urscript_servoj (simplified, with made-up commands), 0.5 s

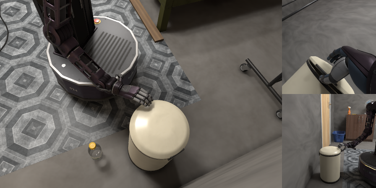R joints -18 9 9 76 -2 33 11, 414 -274 378, 83 -9 -56, 56 0 83, 49, tips 13 8 104, 18 70 105, 3 70 105, -10 71 102, -23 72 92. Torso joints 335. Camera 481 -662 1137, -11 47 -87, 93 37 8
servoj([-0.3056, 0.1652, 0.1601, 1.3333, -0.0432, 0.5794, 0.1902])
rq_move(101)
set_thumb([0.013, 0.008, 0.104])
set_index([0.018, 0.070, 0.105])
set_middle([0.003, 0.070, 0.105])
set_ring([-0.010, 0.071, 0.102])
set_little([-0.023, 0.072, 0.092])
set_torso([0.335])

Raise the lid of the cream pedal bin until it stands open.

servoj([-0.3681, 0.2581, 0.2039, 1.8554, 0.0388, -0.0284, 0.2892])
rq_move(104)
set_thumb([0.013, 0.009, 0.104])
set_middle([0.003, 0.069, 0.105])
